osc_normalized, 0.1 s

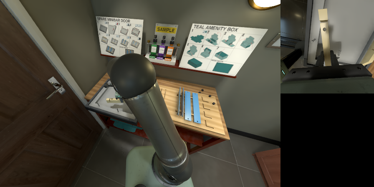R 450 256 127, 0 -1 -100, 100 -6 0, 19. Base. Camera 10 145 697, 65 -4 -75, -6 -100 0

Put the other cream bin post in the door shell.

[-0.003, 0.155, 0.000, 0.010, -0.005, -0.101, 0.99, 0.000, 0.000, 0.000]
